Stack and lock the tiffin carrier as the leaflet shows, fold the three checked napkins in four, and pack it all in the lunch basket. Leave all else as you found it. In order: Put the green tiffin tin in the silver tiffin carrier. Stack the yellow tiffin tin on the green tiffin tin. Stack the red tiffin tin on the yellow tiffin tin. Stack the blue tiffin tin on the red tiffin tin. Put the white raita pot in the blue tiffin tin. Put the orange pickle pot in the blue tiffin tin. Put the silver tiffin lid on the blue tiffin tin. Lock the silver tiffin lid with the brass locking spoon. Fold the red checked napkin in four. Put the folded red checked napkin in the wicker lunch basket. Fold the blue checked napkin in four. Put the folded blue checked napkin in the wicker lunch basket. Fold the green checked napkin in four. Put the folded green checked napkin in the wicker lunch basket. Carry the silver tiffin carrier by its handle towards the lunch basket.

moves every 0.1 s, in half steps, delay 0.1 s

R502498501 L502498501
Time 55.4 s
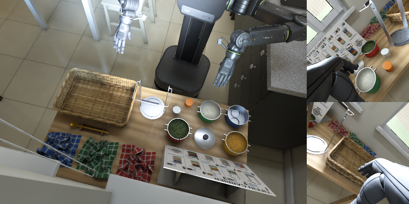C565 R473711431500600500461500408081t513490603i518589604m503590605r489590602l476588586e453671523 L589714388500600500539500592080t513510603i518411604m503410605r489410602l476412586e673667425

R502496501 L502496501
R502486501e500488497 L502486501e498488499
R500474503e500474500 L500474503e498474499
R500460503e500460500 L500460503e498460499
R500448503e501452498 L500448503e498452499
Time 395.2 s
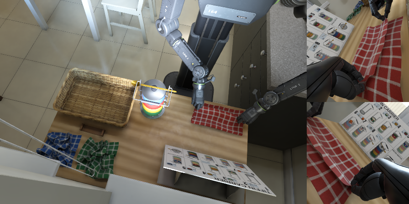C565 R571759367500599486499486401000t513536603i519546605m505546604r492536547l482535542e525696452 L628758348500600499583500556000t513464603i519453605m505453604r492464547l482465543e688654375

R506508526e498498512 L505508525
R506508526 L505508525
R506510526 L503508524
R506510526 L505508522
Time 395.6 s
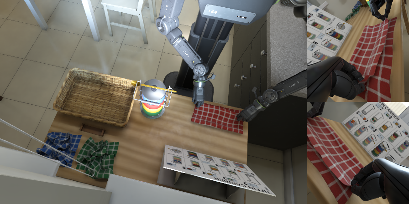C565 R573760371499599486499486401000t513536603i519546605m505546604r492536547l482535542e525695454 L629760352500600499583500556000t513464603i519453605m505453604r492464547l482465543e689655378

R505508522 L503506521
R503506518 L501504517
L499502510
hold
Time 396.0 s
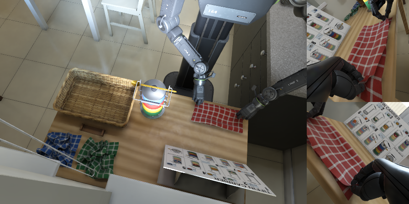C565 R574762375499599486499486401000t513536603i519546605m505546604r492536547l482535542e526695456 L630761355500600499583500556000t513464603i519453605m505453604r492464547l482465543e690657380

hold
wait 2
R499500502503500500500 L500502503
R499504502507500498500 L500504503501500498500
R500506500508500499500 L500506503
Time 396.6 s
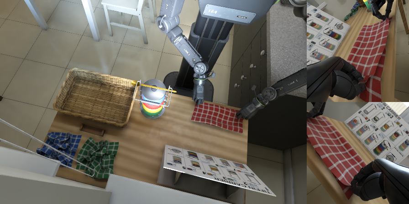C565 R574762375499599487499487401000t513536603i519546605m505546604r492536547l482535542e526695457 L630762355500600500583500556000t513464603i519453605m505453604r492464547l482465543e690657381

R498506499510500501500m500498499 L499506502
R498506499510500501500 L497508503501500498500
R497504500508500499500t501505498 L500506503
R499504502506500500500i500497499 L500504503500500497500
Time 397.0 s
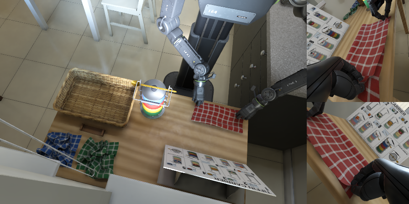C565 R574763375500600493499493400000t513536603i519545605m505546604r492536547l482535542e526696454 L630763355501600500583499556000t513464603i519453605m505454604r492464547l482465543e689658380

R497502503
Rt500503499i500498499m500499500r500500501l500500501 L500500503t500496499i500503499m500501500r500500501l500501501
R498500506t500498500i500501500m500501501r500499503l501498505 L502500504t500503501i500499500m500498501r500501503l500501502
Rt500495501i500503500m500502501r500498507l501498507 L503500505t499507502i501497501m501496502r500502507l501502506
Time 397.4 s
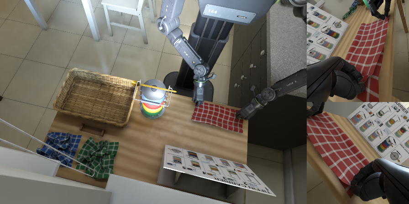C565 R574763375500600494499494400000t513535603i520545605m506546604r492536547l482535543e526696454 L630764356501600500583499556000t513464603i519453605m505453604r492464548l482465543e689658380

R499500507t500494501i500504500m500504501r500499505 L503500505t499509502i501495501m501495502r500501504
L503500505i501494501m500496501l500501504
Rt500496501i500503501r500500502l500500502 L503500505t500505500r500500502
R499500504t500496501 Lt500507500i500493500m500495500l500500501
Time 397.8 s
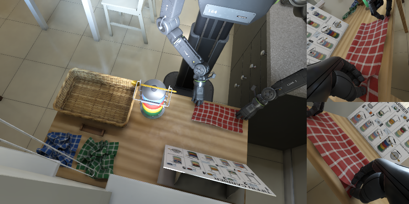C565 R574763376500600494499494400006t513530604i520549605m506550605r492534553l482533549e526695455 L631763356502600500583499556009t512471604i520449605m505449605r492466553l482467549e689658381

R499500507t500495500i500502500m500502500r500500502 L503502503i500495500m500497500
Rt500495500r500500501 L503502503t500508500i500493500m500494500r500500502
R499500507t500495500i500502500m500502500 L503500503t500507500i500493500m500494500r500500501
Rt500495500m500502500 L502500504t500507500i500492500m500493500
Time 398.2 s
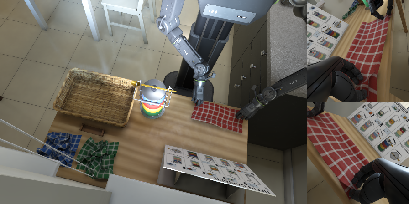C565 R574763376500600494499494400012t513527604i520551605m506552605r492534555l482533550e526695455 L632764356502600500583499556021t512478604i520444605m505445605r492466555l482467550e690658381

R498500506t500495500i500503500m500502500 L502500504t500507500i500492500m500493500
R498500506t500496501i500502500 L502500504
Rt500496501i500502500m500502500 L502500504t501505500i500495501m500495501
R499500504 Lt501496500i500499501m500500501
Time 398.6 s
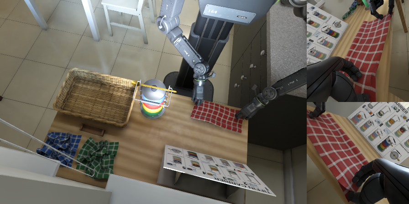C565 R574763377500600494499494400018t513523604i520554605m506554605r492534555l482533550e526695456 L633764357502600500583499556035t512485604i520437605m505438605r492466555l482467550e690657382

R499500504 L500500503t501489499i500503500m500504500r500500498l500500499
Rt500499500 Lt501484497i500506499m500507498l500500498
Rt499499500i500501500 L500500503t500488498i500506499r500500497l501500498
R499492502 L500494503m500504499l501499498
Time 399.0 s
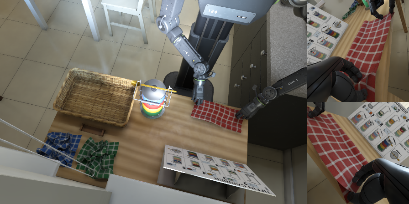C565 R574763377500600494499494400021t513521605i520555605m506555605r492534555l482533550e526695456 L633764357501600500583499556020t514473603i520440605m505442604r492466554l482467548e691657382

R499484502t499499500i500502500m500502500 L500484503t500500501m500501501r500500498l501499498
R499472502 L499472502t500503501r500500498l500500498
R499464502i500502500m500503500 L499462502t499512502i500497501m500495501r500500502l500500501
R499460502t501500500 L499458502m500496501r500500502l500501502
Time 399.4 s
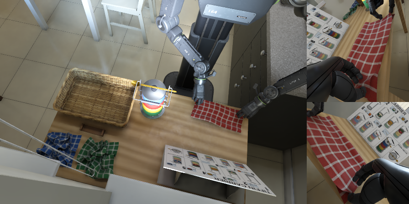C565 R574760377500600494499494400024t512520605i520557605m506557605r492534555l482533550e525695457 L633761357502600500583499556017t513472603i520443604m505443604r492466551l482466546e691656382

R499458502i500502500 L499458502
R499464502 L499464502r500500502l500500501
R499472502 L499472502l500500502
R499484502 L499482502r500500502
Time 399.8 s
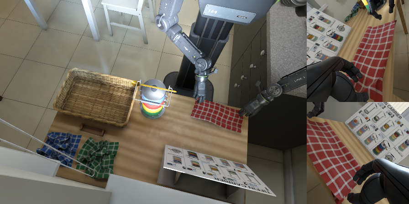C565 R574753377500600494499494400025t513520605i520559605m506558605r492534555l482533550e524695458 L633753357502600500583499556030t512482604i520440605m505440605r492466554l482467549e694649380

hold
hold
hold
R504494501497500500500 L491490498500506500500
R512486502494500500500 L483482496500512500500
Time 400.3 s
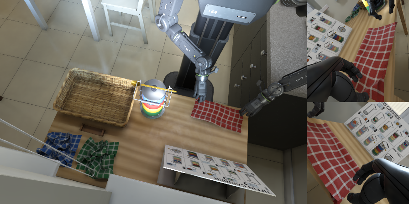C565 R574752377500600494499494400025t513520605i520559605m506558605r492534555l482533550e524695459 L633753357502600500583499556030t512482604i520440605m505440605r492466556l482467550e694648380

R518480500490498499500 L472468492500520503500
R523474501488498498500e505500504 L465458489500526503500
R527470499486498498500 L459452486500532503500
R531468497483498499500 L456454487500534500500t500501500i500499500m500499500
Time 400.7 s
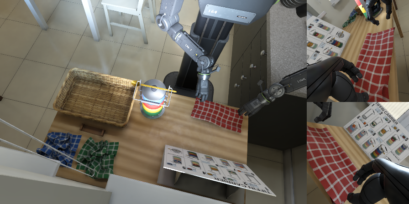C565 R577749377500599490500490401026t513520605i520559605m506558605r492534555l482533550e526694459 L629748356500600500588499548030t512482604i520440605m505440605r492466556l482467550e693645376

R534468497483496499500 L456458487500534500500
R535466498482496500500t500499500m500501500 L458464488502534501500t500502500i500498500m500497500
R537468500480496499500 L458470488502534501500m500498500
R538470501477498499500 L457474489502536501500t500503500i500497500m500497500
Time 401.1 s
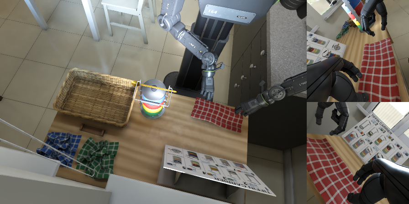C565 R583744376500598480501480402026t513520605i520559605m506559605r492534555l482533550e528694460 L622741353500600500596500529032t512483604i520438605m505438605r492466556l482467550e688638367

R540474502477498499500 L457476489500536500500
R541476501476498498500t500499500i500501500 L457476489499536502500t500502500i500498500m500498500
R543478502474498499500 L456476487499536502500t501502500
R543478502474498499500m500501500 L455476488500536500500t501503500i500498500m500498500
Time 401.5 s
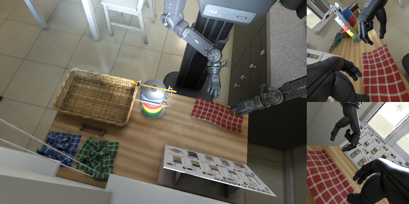C565 R590739375501594467503467406027t513520605i520559605m506559605r492534555l482533550e532694462 L614737351499600500600501507037t512486604i520436605m505435605r492466556l482467550e680633358

R544478501474498499500 L455476488500536500500
R543480502476496498500t500499500i500501500 L455476488502536501500t500502500i500497500m500498500
R541480501476496498500 L455476488502536501500m500498500e454484474
R537482503477498499500 L457476489499536502500t500502500i500498500m500498500e454488477
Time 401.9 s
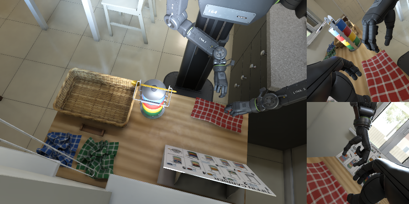C565 R597735375502588453504453412029t513519605i520560605m506560605r492534555l482533550e537694462 L607733348498600501599502485042t513488604i520434605m505433605r492466556l482467550e670628351

R530484502480498499500 L462480492499530502500
R524488502486498498500 L471484494500522500500
R514492502491498498500 L483490499500514500500
L492494501
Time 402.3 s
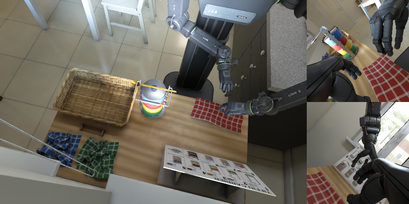C565 R603732374503582443504443418029t513518605i520561605m506560605r492534555l482533550e539694460 L600729346498600501594503467045t513490604i520432605m505432605r492466556l482467550e663626348

hold
hold
L499500502
R499508502e498512496 L499508502e500510500
R499524502e498528496 L499524502e500526500
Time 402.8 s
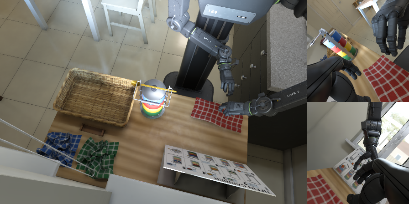C565 R604732374504581442504441419029t513518605i520561605m506560605r492534555l482533550e539694460 L599729346498600501593503464046t513490604i520432605m505432605r492466556l482467550e662626347

R499542502e500544497 L499542502e500544500
R499556502e500552497 L499556502e500558500
R499564502e501554496 L499562502e499564502
R499560504e501552496 L499560504e500560500
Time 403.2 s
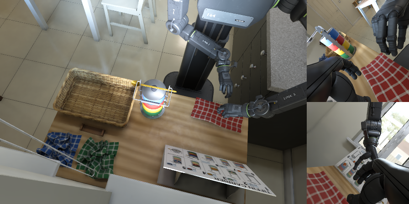C565 R604738374504581442504441419029t513518605i520561605m506560605r492534555l482533550e539700459 L599735346498600501593503464046t513490604i520432605m505432605r492466556l482467550e662632347

R499552504e501550498 L499552504e500554500
R497548503e500550500 L499548502e500550500
R499546502e502550501 L499544502e500546500
R499536502e500550503 L499536502e501538498
